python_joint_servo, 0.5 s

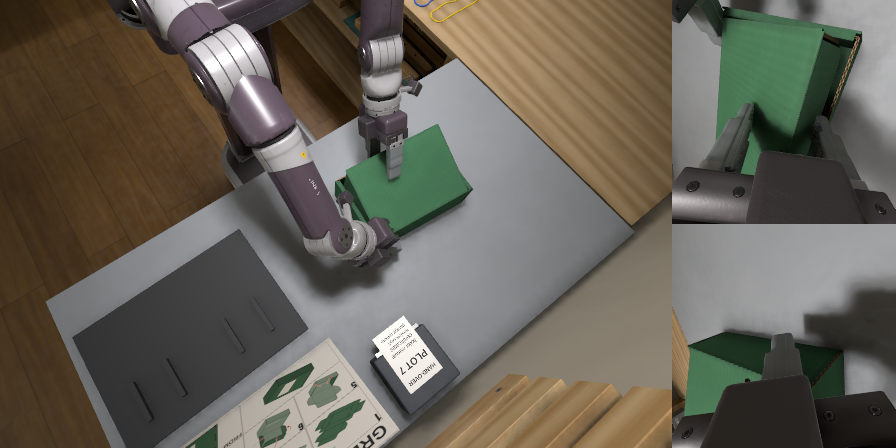R joints -2 87 -8 58 -121 -42 144, 643 -36 880, 23 59 -77, -4 -79 -61, 0. L joints -19 29 41 91 2 -10 -77, 500 39 939, 45 -15 -88, -89 4 -46, 61. Torso joints 800. Base. Camera 738 -274 1607, -26 22 -94, 58 82 3
right.servo_j([-0.040, 1.520, -0.143, 1.012, -2.105, -0.742, 2.510])
right.gripper.move(0.000)
left.servo_j([-0.332, 0.509, 0.717, 1.593, 0.033, -0.171, -1.351])
left.gripper.move(0.061)
torso.move(0.800)
base.move(0.000, 0.000, 0.000)

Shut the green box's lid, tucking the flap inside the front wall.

right.servo_j([-0.042, 1.522, -0.143, 1.008, -2.110, -0.744, 2.517])
left.servo_j([-0.346, 0.593, 0.610, 1.528, -0.009, 0.159, -1.270])
left.gripper.move(0.076)
